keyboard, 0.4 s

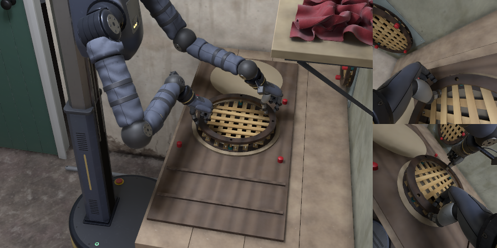R 49 1216 1503, 0 100 0, 97 0 23, 9, tips 16 31 124, 15 64 126, 7 45 63, -10 43 56, -22 42 51. L 322 1216 1567, 0 100 0, -97 0 -23, 10, tips 15 -28 124, 15 -61 126, 7 -45 62, -10 -42 56, -22 -42 51. Base. Camera 1285, 0 63 77, 100 1 0

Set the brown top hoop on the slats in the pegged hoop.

R> f16 x9 L> f16 w1 x10
